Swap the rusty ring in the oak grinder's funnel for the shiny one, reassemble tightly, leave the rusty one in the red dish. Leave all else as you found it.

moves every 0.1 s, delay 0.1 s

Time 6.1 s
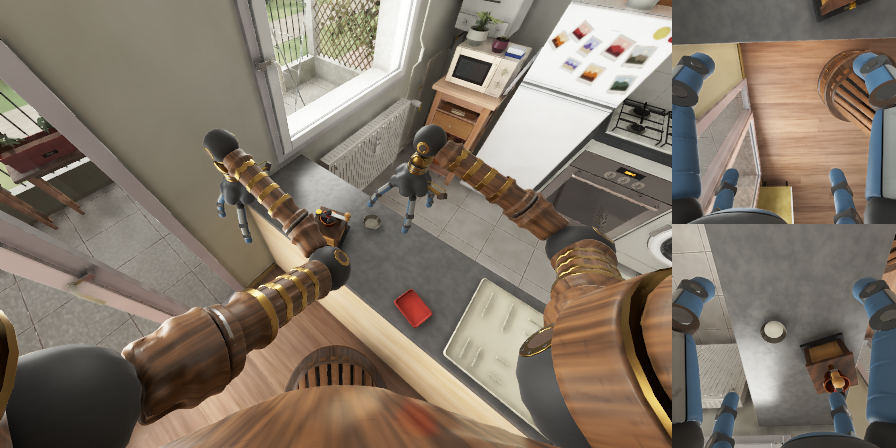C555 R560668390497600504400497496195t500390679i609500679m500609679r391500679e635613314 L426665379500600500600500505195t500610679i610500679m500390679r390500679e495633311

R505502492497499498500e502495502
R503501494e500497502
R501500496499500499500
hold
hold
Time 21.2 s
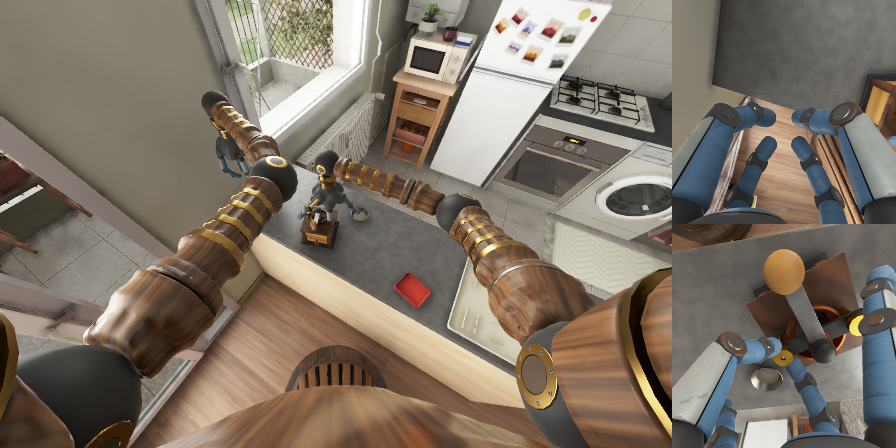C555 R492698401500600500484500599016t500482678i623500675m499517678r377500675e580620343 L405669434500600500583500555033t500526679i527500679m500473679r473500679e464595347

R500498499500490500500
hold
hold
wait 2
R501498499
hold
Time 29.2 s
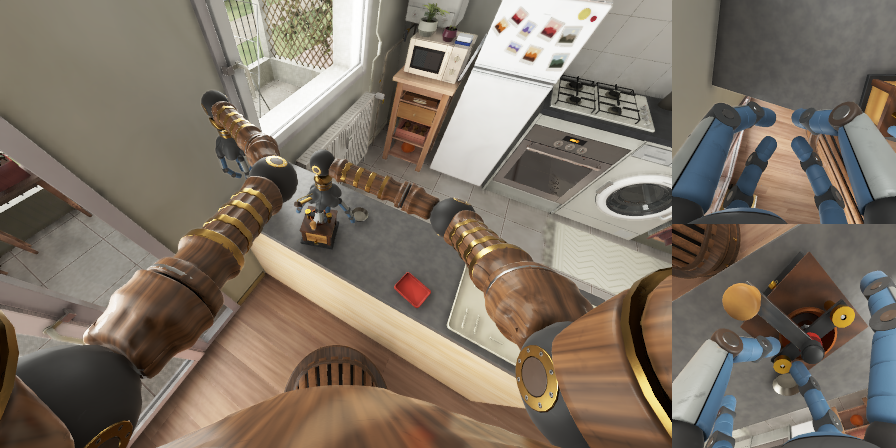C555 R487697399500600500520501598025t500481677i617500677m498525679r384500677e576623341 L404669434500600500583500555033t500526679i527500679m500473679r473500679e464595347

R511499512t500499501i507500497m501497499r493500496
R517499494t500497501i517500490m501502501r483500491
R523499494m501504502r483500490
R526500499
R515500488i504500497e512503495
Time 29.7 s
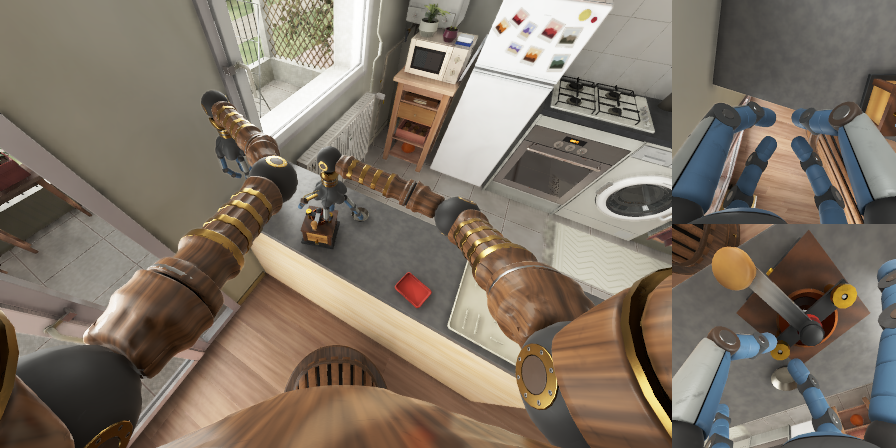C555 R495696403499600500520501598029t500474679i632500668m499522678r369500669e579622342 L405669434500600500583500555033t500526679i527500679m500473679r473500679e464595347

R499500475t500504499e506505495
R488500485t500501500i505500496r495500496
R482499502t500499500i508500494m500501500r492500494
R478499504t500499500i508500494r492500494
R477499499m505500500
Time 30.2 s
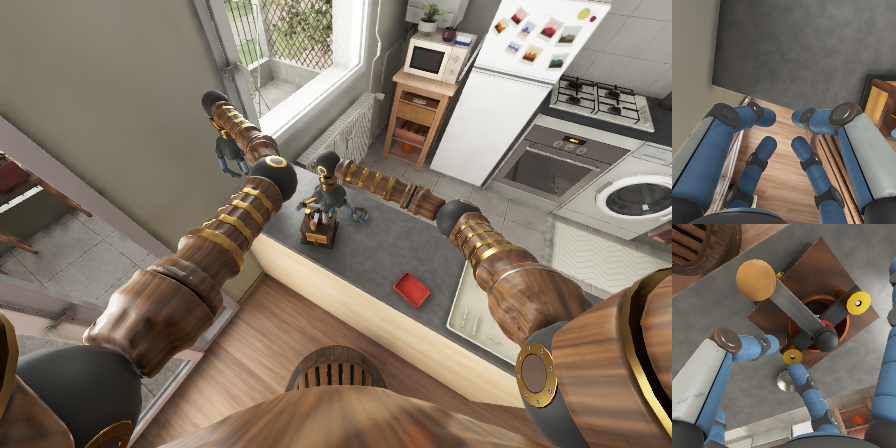C555 R492697399500600500521500598029t500477678i639500663m495525679r361500663e580624341 L404669434500600500583500555033t500526679i527500679m500473679r473500679e463595347

R488499510m506496499
R502499522501500500500m504495498
R513498512t500499501i502500499m500498500r498500498e501494504
R518498495i503500498m499500500r497500498e514500498
R522499494e517502496
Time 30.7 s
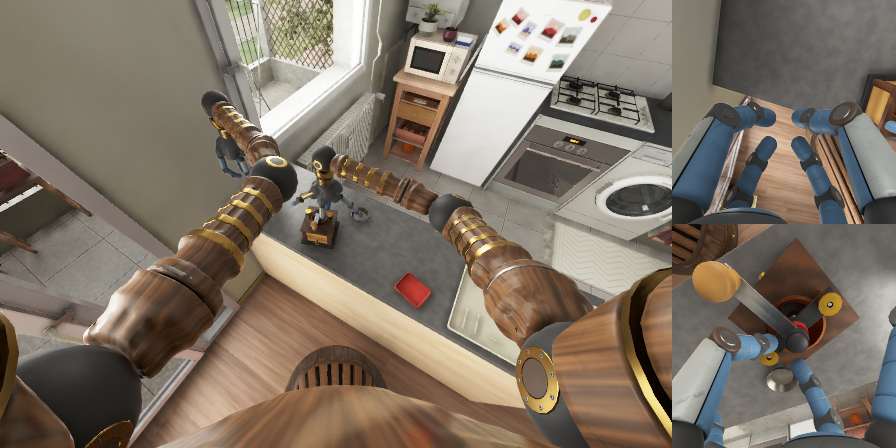C555 R491696404500600500521500598029t500475679i644500659m501524679r357500660e575621343 L405670434500600500583500555033t500526679i527500679m500473679r473500679e465595347

R523500498
R513499487t500504499
R499499475t500504498
R488500485t500501499
R482500502i500500499r500500499
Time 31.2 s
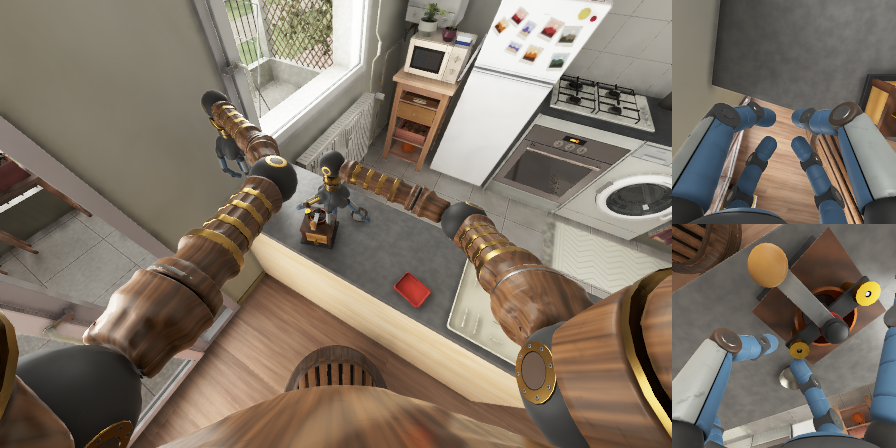C555 R495696397499600500521500598028t500477679i645500658m500524679r355500658e583624339 L404669434500600500583500555033t500526679i527500679m500473679r473500679e463595347

R478499503
R478499499i502500498r499500499e479493508
R488499510m505496498e483490509
R502499523m503494498e487489510
R512498512m500498499e500496503
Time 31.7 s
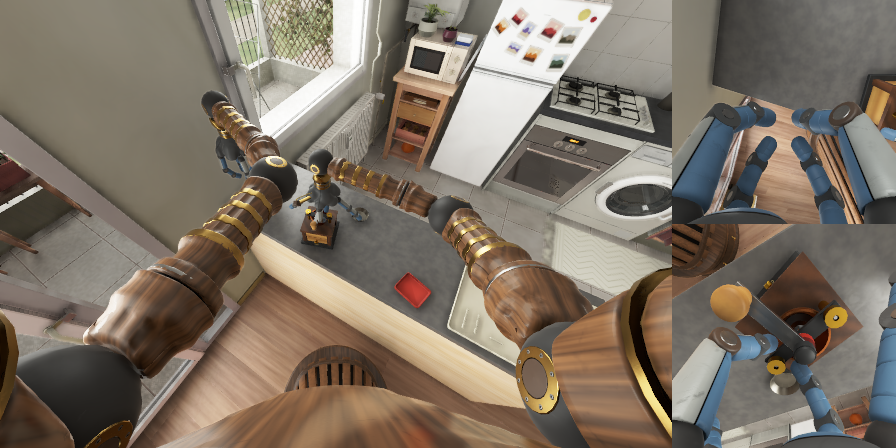C555 R488697402500600500521500598029t500476678i643500660m501525679r354500657e575622342 L405669434500600500583500555033t500526679i527500679m500473679r473500679e464595347

R518499495m499500500e513503496
R523499493
R524499498t500501500
R512499488t500503499
R498500475t500503499
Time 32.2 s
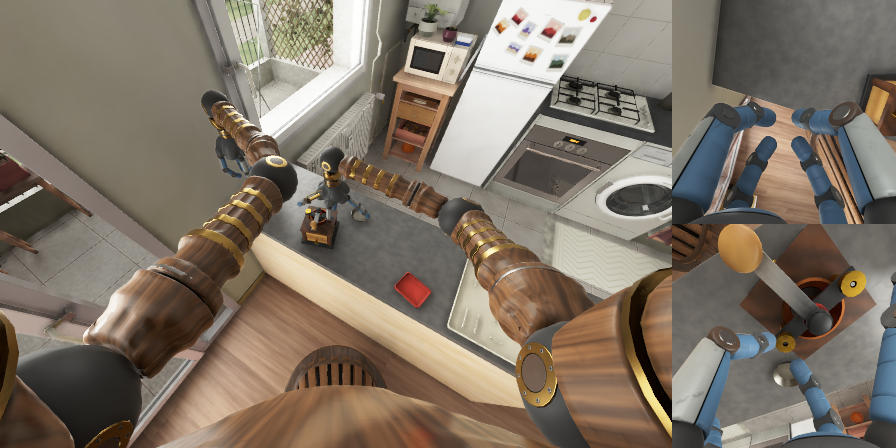C555 R497696403500600500521500598030t500475679i644500659m500524679r354500657e581622341 L405669434500600500583500555033t500526679i527500679m500473679r473500679e464595348

R488500485
R483499502e481493509
R478499503e477491511
R477499499e478494508
R488499510m505496499e482493508
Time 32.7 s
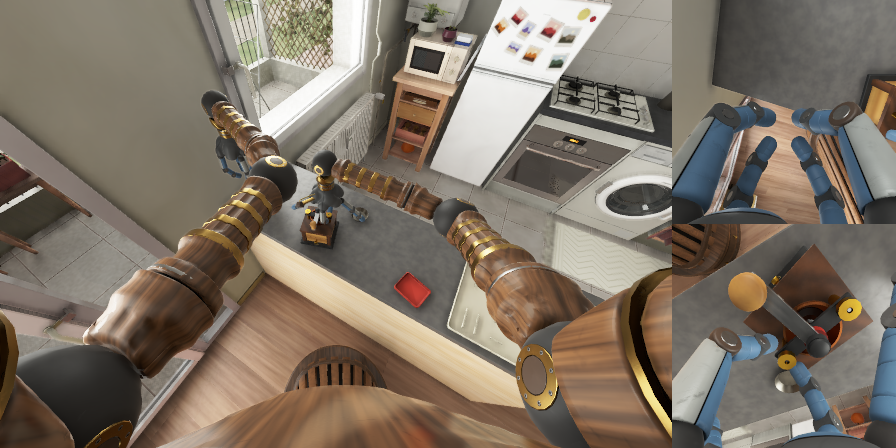C555 R489696399500600500521500598033t500476679i644500659m498529680r354500657e578623341 L404669434500600500583500555033t500526679i527500679m500473679r473500679e464595347

R502498523m503494498e487490509
R513498512m500498499e500496503
R518499494m499500500e513503496
R522500493
R524500499t500501500
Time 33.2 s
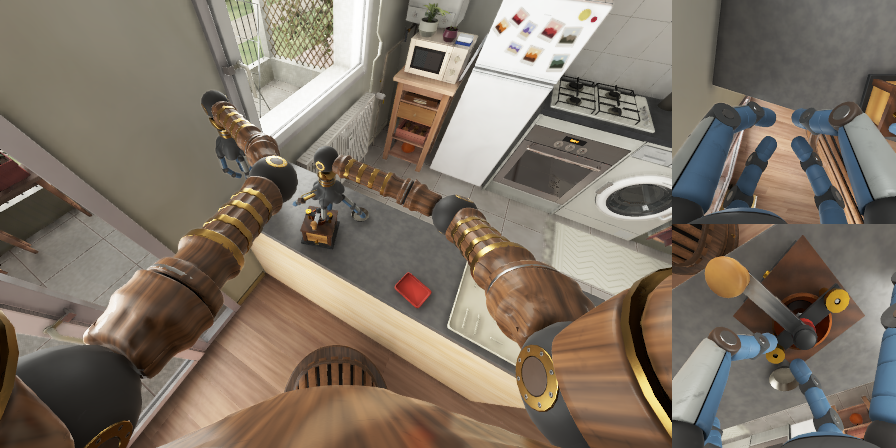C555 R492696402500600500521500598030t500474679i644500659m501524679r354500657e578621342 L405669434500600500583500555033t500526679i527500679m500473679r473500679e464595347

R513499488
R498499475t500503499
R488500485
R483499502e481492510
R478499503
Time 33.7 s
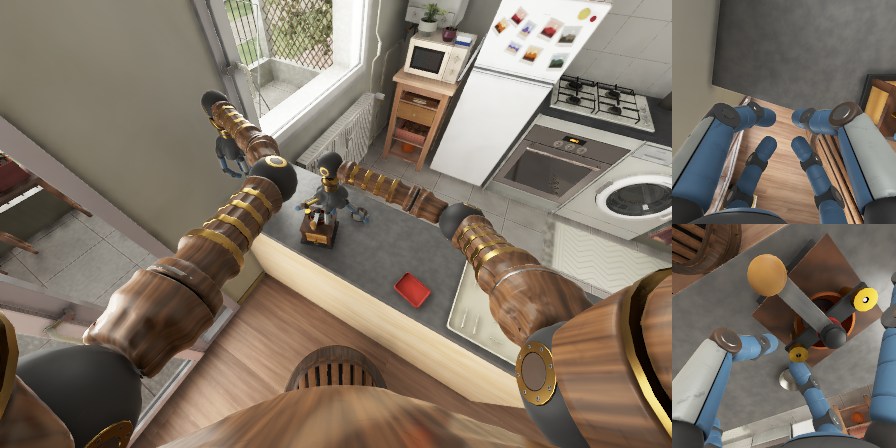C555 R494696398500600501521500598029t500476679i644500659m497525679r354500657e582625339 L404669434500600500583500555033t500526679i527500679m500473679r473500679e463595347

R477499499
R488499510m505496499
R502499523m503495498
R512499512m500498499
R516499493
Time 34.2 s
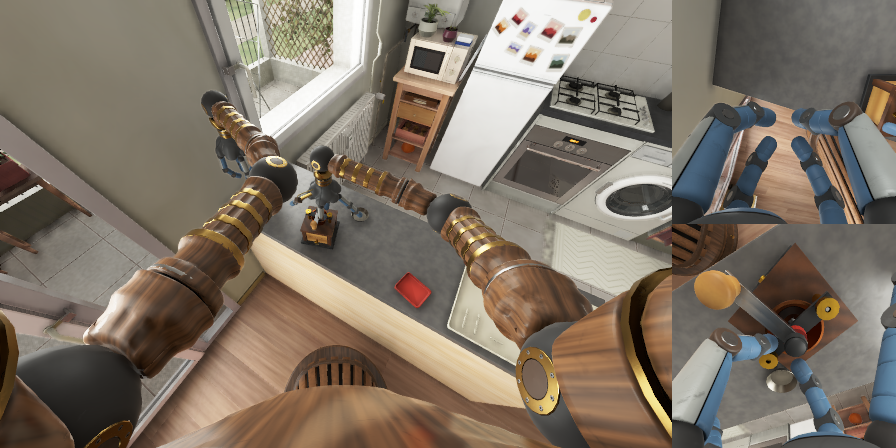C555 R490696404500600500521500598028t500476679i644500659m501524679r354500657e575621343 L405669434500600500583500555033t500526679i527500679m500473679r473500679e465595347

R512499487t500499500m499500500
R506499491e504499500
R501499495
hold
hold
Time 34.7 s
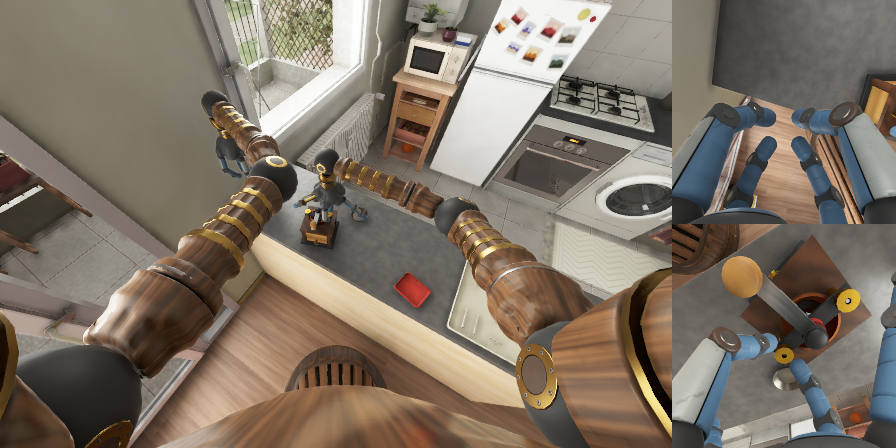C555 R492696401500600500521500598029t500475679i644500659m501524679r354500657e579623342 L404669434500600500583500555033t500526679i527500679m500473679r473500679e464595347

Rt500501500
R500499498
R500499495
R498499493
R490499492500499500500
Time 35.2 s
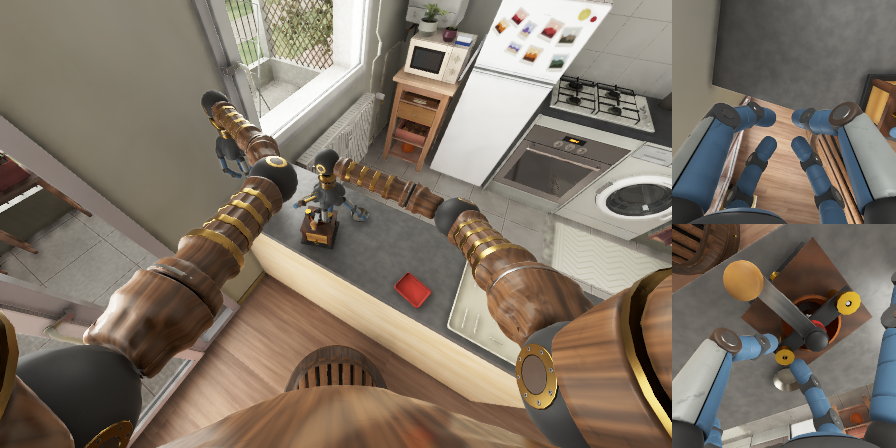C555 R492696400500600500521500598028t500476679i644500659m501524679r354500657e579623341 L405669434500600500583500555033t500526679i527500679m500473679r473500679e464595347

R483499494
R489500509m500497499
R501500523
R511499513
R518499495e514501497
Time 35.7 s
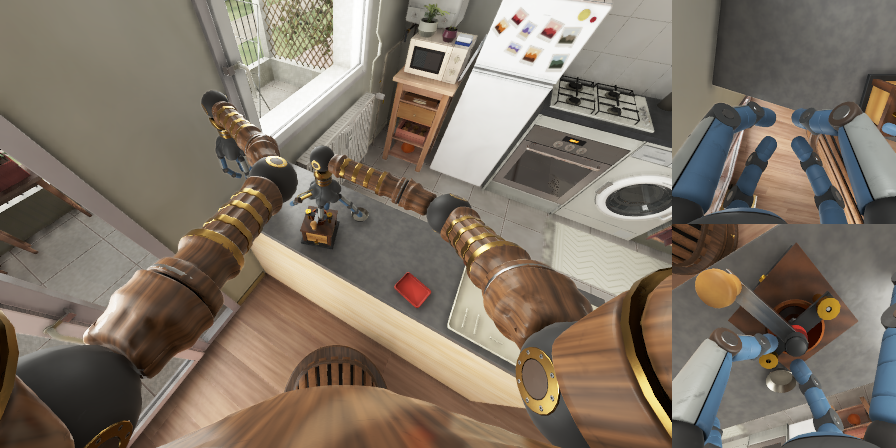C555 R490696404500600500520500598029t500476679i644500659m500524679r354500657e575621343 L405670434500600500583500555033t500526679i527500679m500473679r473500679e464595347

R523499493e518501496
R524499498
R513499487t500504498
R499499475t500504498
R488500485t500501499
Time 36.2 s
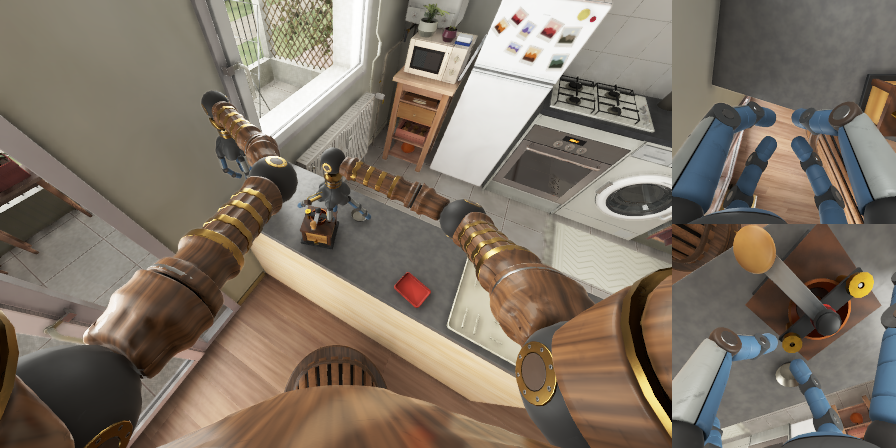C555 R496696399499600500520500598028t500476679i644500659m500524679r354500657e582623340 L404669434500600500583500555033t500526679i527500679m500473679r473500679e463595347

R482500502
R478499503t500499500m502500500
R478499499e480493509
R488500510m505497498
R502499523m503496498
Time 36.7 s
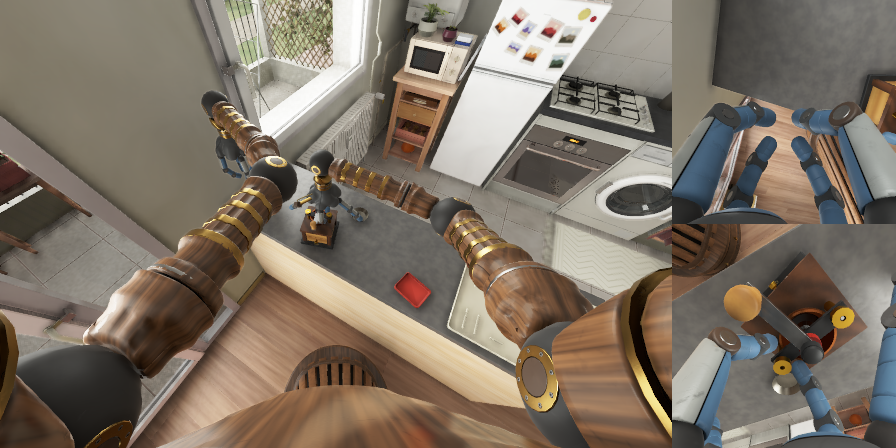C555 R488696399500600500520500598031t500476679i644500659m500526680r354500657e576623341 L405669434500600500583500555033t500526679i527500679m500473679r473500679e464595347

R512498512m500499499
R518499494m499500500
R523499493
R524499498t500502500
R512500488t500504499e511502496
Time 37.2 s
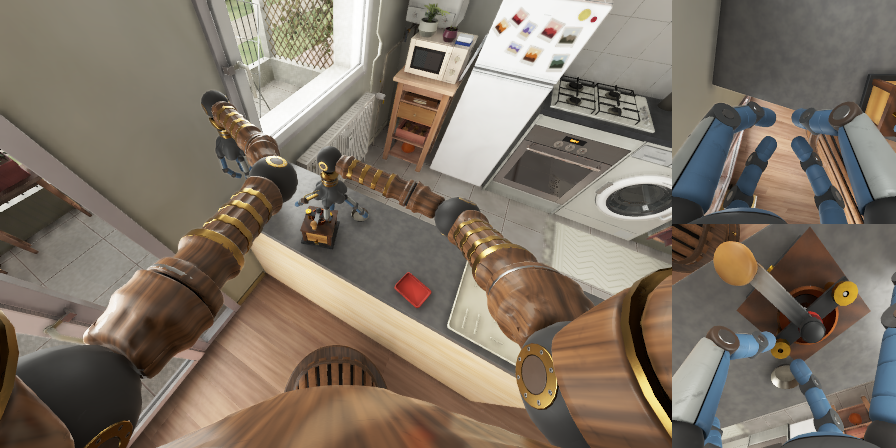C555 R495696403500600500520500598032t500472680i644500659m500524678r354500657e579623341 L405669434500600500583500555033t500526679i527500679m500473679r473500679e464595347

R498500475t500504499e506505495
R488499485t500501500e493502501
R483499502e480495508
R478499503t500499500e476494509
R478499499e478496507
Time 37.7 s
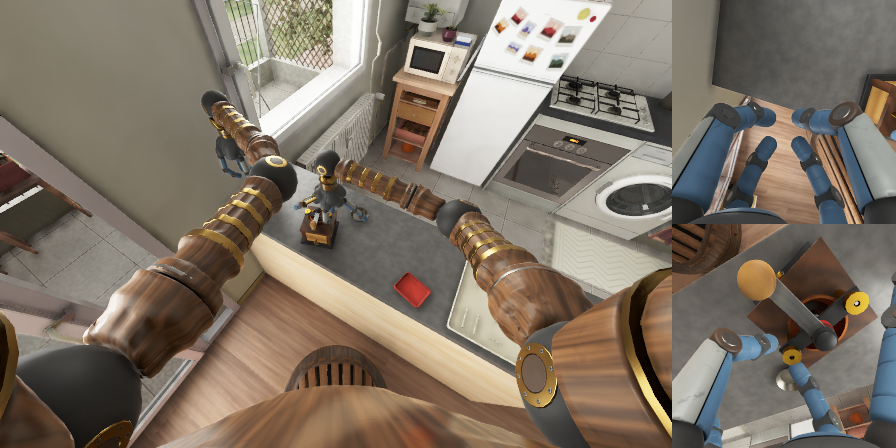C555 R492696399500600500520500598030t500476679i644500659m497526679r354500657e580624341 L404669434500600500583500555033t500526679i527500679m500473679r473500679e463595347

R488500510m504496499e482493508
R502499523m502495499e487489509
R512498512m500498500
R518499495m499500500
R523499494
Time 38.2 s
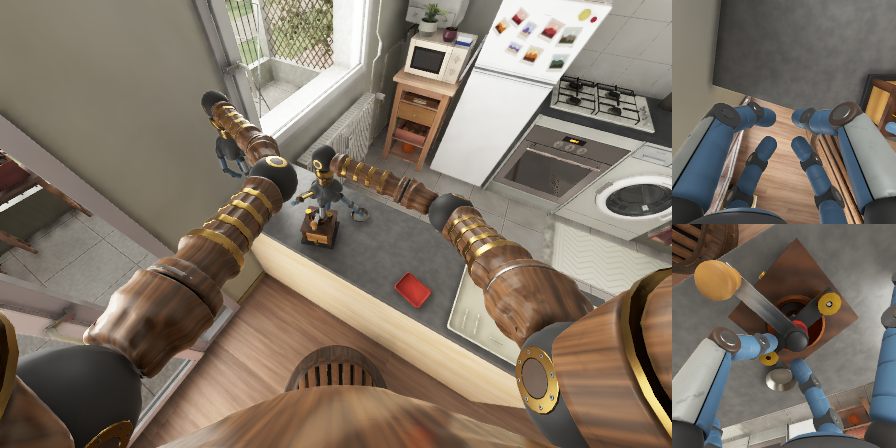C555 R490696404500600500520500598029t500475679i644500659m501524679r354500657e575621343 L405670434500600500583500555033t500526679i527500679m500473679r473500679e465595347

R523499498
R512500487t500505498
R498500475e506506495
R488500485t500501500
R483499502
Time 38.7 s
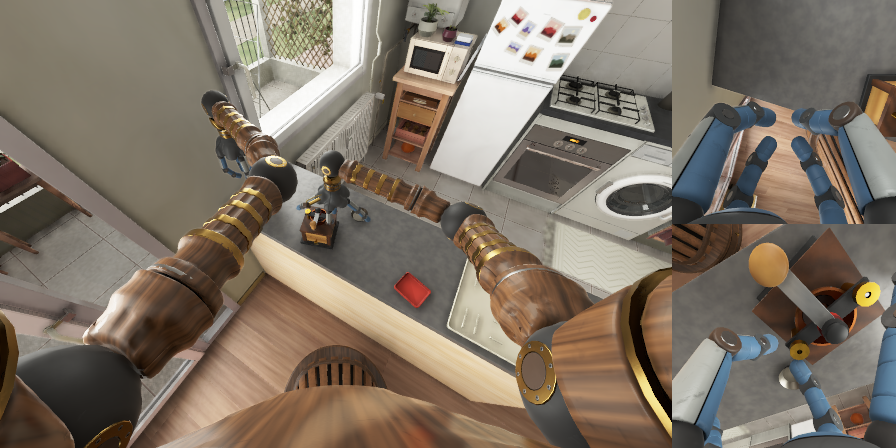C555 R495696397499600500520500598028t500477678i644500659m500524679r354500657e583624339 L404669434500600500583500555033t500526679i527500679m500473679r473500679e463595347

R479499503t500499500
R478499499m503498499
R489499510
R503499523m501497499
R512498512m500499500e501493504
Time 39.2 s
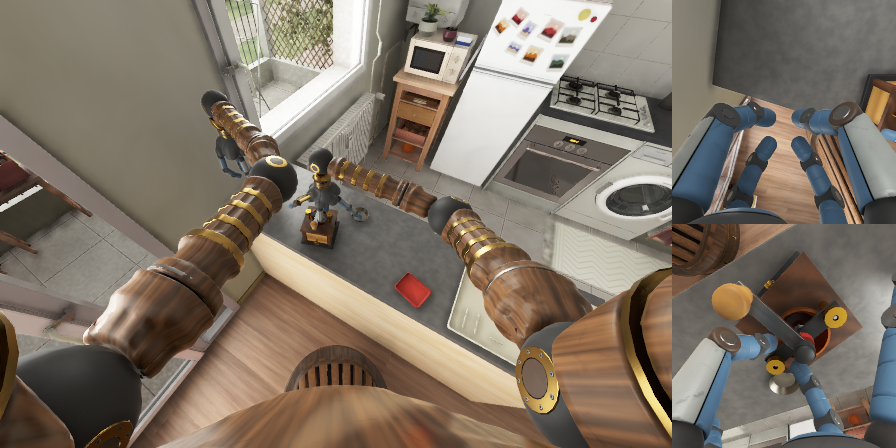C555 R488696402500600500520500598029t500476679i644500659m500525679r354500657e575622342 L405669434500600500583500555033t500526679i527500679m500473679r473500679e464595347

R518499495e514500497
R522499494t500501500e517503495
R523499498e514502496
R512500487t500505499e510505495
R498500475t500503499e505508493
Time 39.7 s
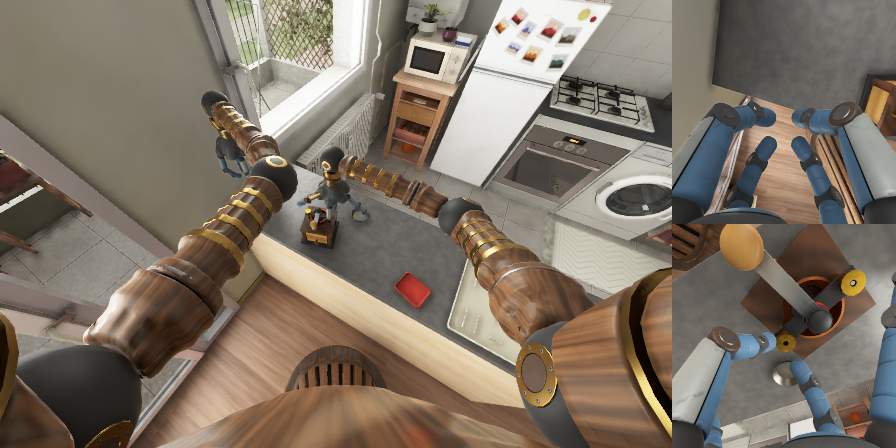C555 R497696403500600500520500598029t500475679i644500659m500524679r354500657e581622341 L404669434500600500583500555033t500526679i527500679m500473679r473500679e464595348

R487500485e492503500
R484499503t500499500
R489499509
R496500507
hold
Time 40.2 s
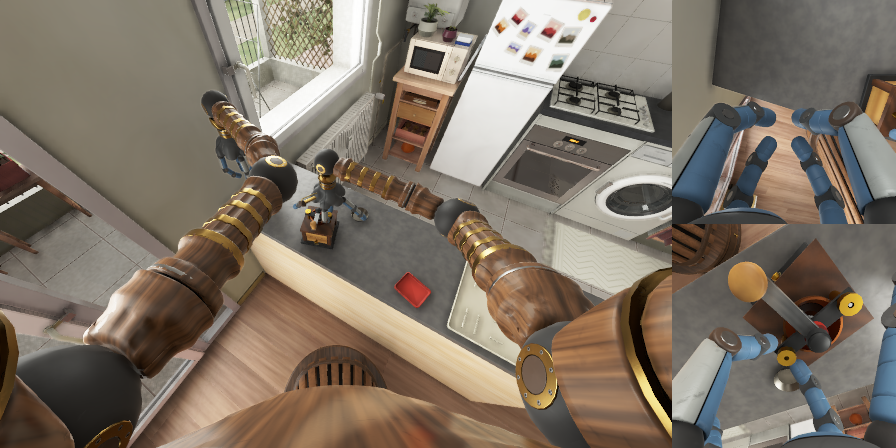C555 R492696400500600500520500598029t500476679i644500659m500525679r354500657e579623341 L405669434500600500583500555033t500526679i527500679m500473679r473500679e464595347

hold
hold
hold
R500499499t500503500i501500498m500497500
Rt500505500m500494500
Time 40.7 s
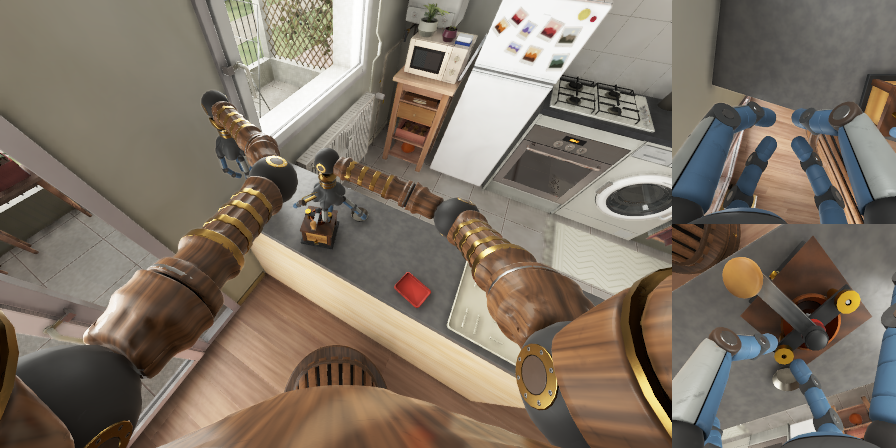C555 R492696401500600500520500598029t500476679i644500659m500524679r354500657e578623341 L405669434500600500583500555033t500526679i527500679m500473679r473500679e464595347

Rt500505500
Rt500505500m500494500
Rt500501500m500498499
Rt500504497i504500496m500493496r502500502
Rt500507495i501500499m500488493r508500506
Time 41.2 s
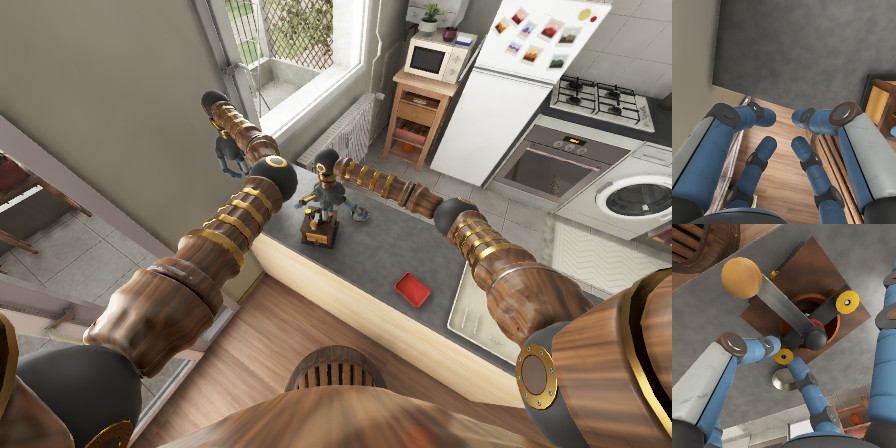C555 R492696401500600500520500598020t500480680i640500662m500520680r354500658e579623341 L405669434500600500583500555033t500526679i527500679m500473679r473500679e464595347

Rt500509494i496500503m500486492
Ri494500504r508500506
R500497499t500508496i495500504r508500506
R500495499i497500502m499487493r508500505
R500495498r508500505
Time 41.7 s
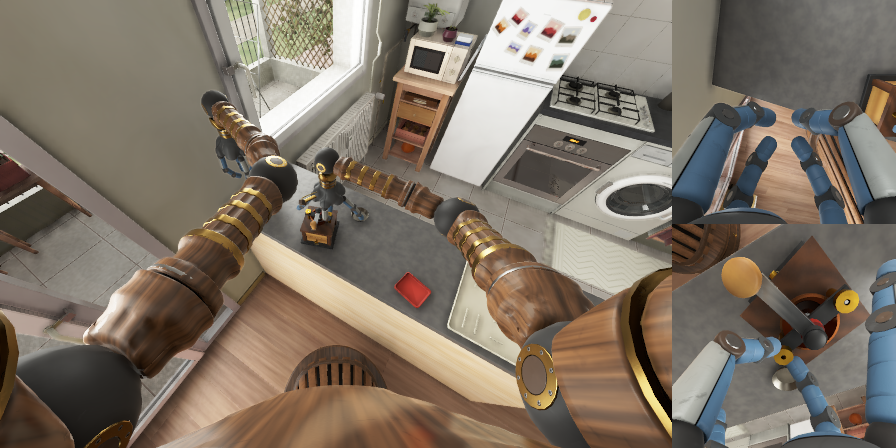C555 R492695401500600500520500598017t500481678i630500670m501518678r367500667e579623341 L405669434500600500583500555033t500526679i527500679m500473679r473500679e464595347

R501495498i499500500r508500505
R501495499t500509496i498500501r508500504
R500494499i495500503r508500504
R500493499i494500503r507500504
R500492498
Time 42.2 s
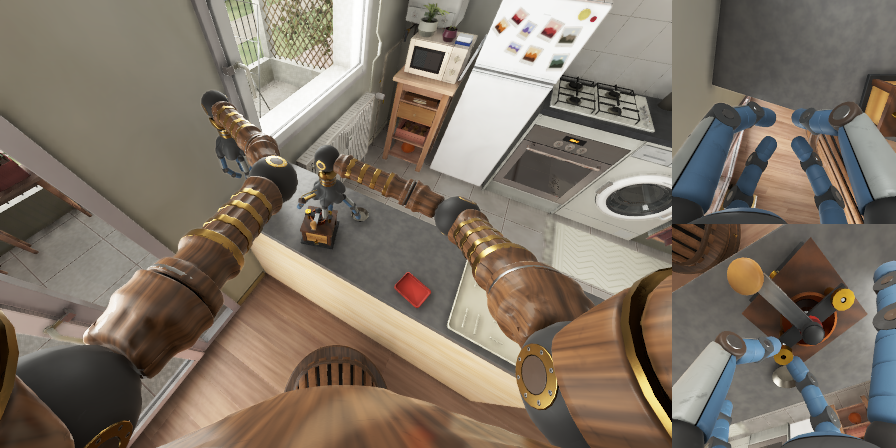C555 R492693401500600500520500598017t500481679i627500672m500518678r378500673e579622342 L405669434500600500583500555033t500526679i527500679m500473679r473500679e464595347

Ri496500502r505500503
Ri495500502r504500502
R501499499
Ri496500502
R500497499i497500501
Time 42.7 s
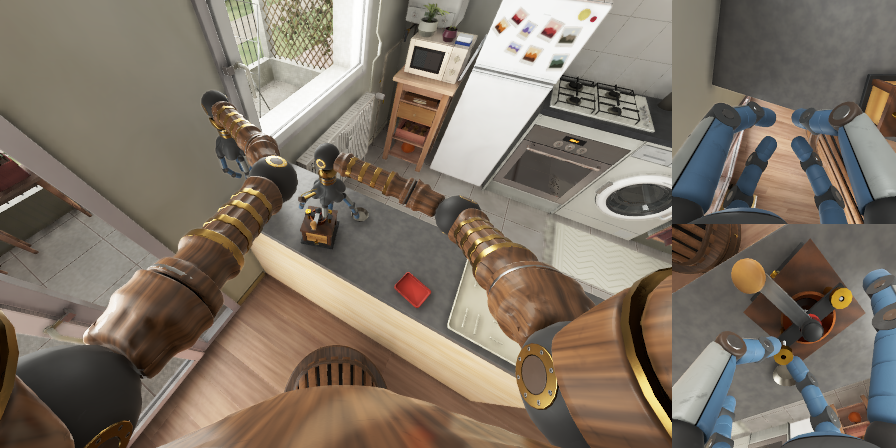C555 R492692401500600500520500598017t500481679i618500676m500518678r384500677e579622342 L405669434500600500583500555033t500526679i527500679m500473679r473500679e464595347

R500488499500501500500
R502478498500502500500e501490506
R511470497500504500500e509488505
R523469496500505500500e518491501
R537479495500505500500e527498494
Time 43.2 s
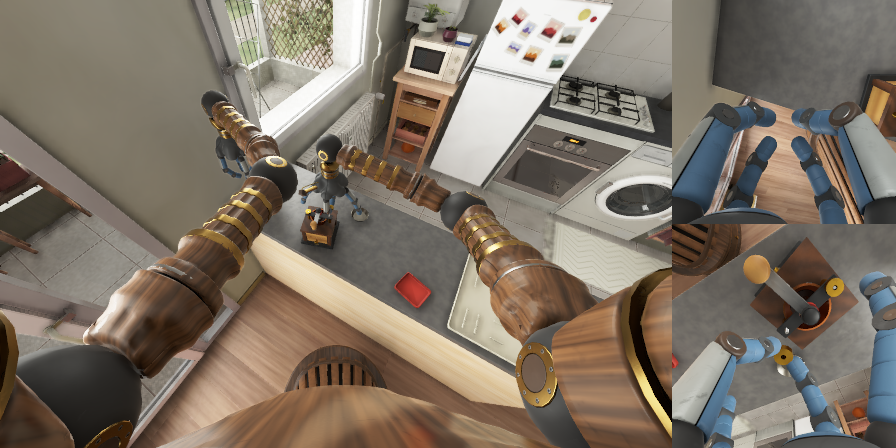C555 R497680400500600501525500597017t500481679i616500677m500518678r384500677e585618343 L405669434500600500583500555033t500526679i527500679m500473679r473500679e464595347

R547492494499504500500e533504487
R552499493499504500500e535507483
R552500493499504500500e535506481
R552500493499505499500e533505480
R551501492500505499500e532504479
